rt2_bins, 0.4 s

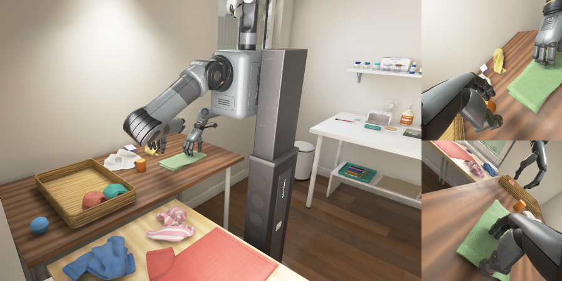R 431 -87 765, -1 0 -100, -6 100 0, 58, tips 17 10 123, 27 84 125, 6 84 125, -16 84 121. L 405 183 878, 1 0 -100, -98 22 -1, 44, tips 17 -17 124, 26 -77 125, 6 -77 125, -15 -77 121. Base. Camera -560 910 1378, 61 -70 -36, -75 -66 2

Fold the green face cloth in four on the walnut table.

0 128 127 123 128 128 128 101 128 128 128 128 128 128 128 128 128 128 128 128 128 128 128 128 128 128 137 128 128 128 128 128 128 128 128 128 128 128 128 128 128 128
